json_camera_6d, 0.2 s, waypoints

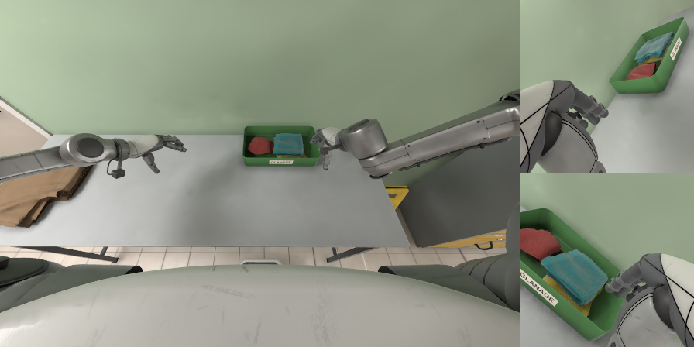R 220 -76 650, -1 50 87, -13 -86 49, 104, tips 9 -10 133, 25 110 136, 7 113 135, -12 113 131. L -336 -50 646, 13 39 91, -63 74 -23, 104, tips 9 10 133, 25 -112 135, 7 -112 135, -12 -113 131. Base. Head 0 57. Camera 1496, 0 -54 -84
{"right": {"position": [0.220, -0.076, 0.650], "rotation": [-0.991, 0.111, -0.076, -0.134, -0.859, 0.494], "gripper": 0.104, "thumb": [0.009, -0.010, 0.133], "index": [0.025, 0.110, 0.136], "middle": [0.007, 0.113, 0.135], "ring": [-0.012, 0.113, 0.131]}, "left": {"position": [-0.336, -0.050, 0.646], "rotation": [0.765, 0.544, -0.344, -0.630, 0.742, -0.229], "gripper": 0.104, "thumb": [0.009, 0.010, 0.133], "index": [0.025, -0.112, 0.135], "middle": [0.007, -0.112, 0.135], "ring": [-0.012, -0.113, 0.131]}, "base": [0.000, 0.000, 0.000], "head": [0.001, 0.999]}

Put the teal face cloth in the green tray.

{"done": true}
